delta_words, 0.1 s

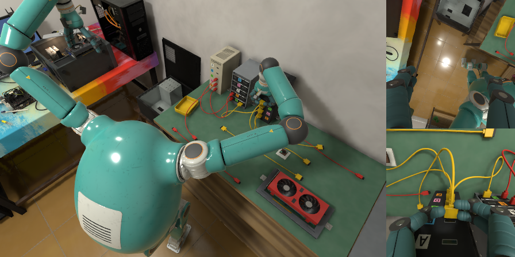R 298 783 755, 9 99 10, -78 1 62, 16, tips 0 -18 129, 12 13 129, -12 17 131. L -483 502 853, 0 100 0, 91 0 -41, 126, tips 0 75 145, 12 -74 147, -12 -74 147. Base. Camera 1722, -3 79 62, 100 4 0

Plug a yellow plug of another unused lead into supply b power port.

R right 4 away 3 tipaway 0 close 15t500508496i500499500m500488493 L right 0
